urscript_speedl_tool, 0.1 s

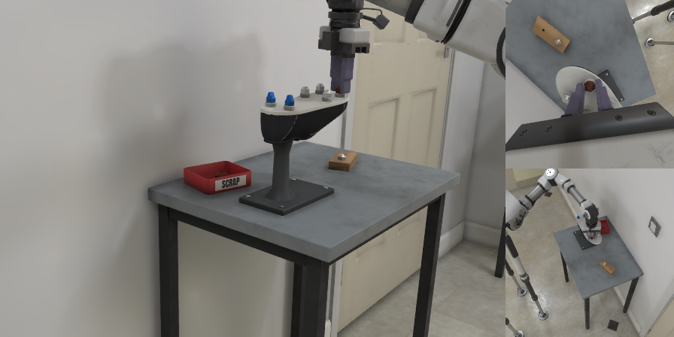R 189 179 1231, 0 100 1, 51 0 -86, 21. Base. Camera 392, 1 28 96, 100 -3 0

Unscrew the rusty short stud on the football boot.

speedl(in_tool([0.002, 0.007, -0.007, -0.01, 0.00, 0.90]), a=5)
rq_move(184)
set_base([0.000, 0.000, 0.00])
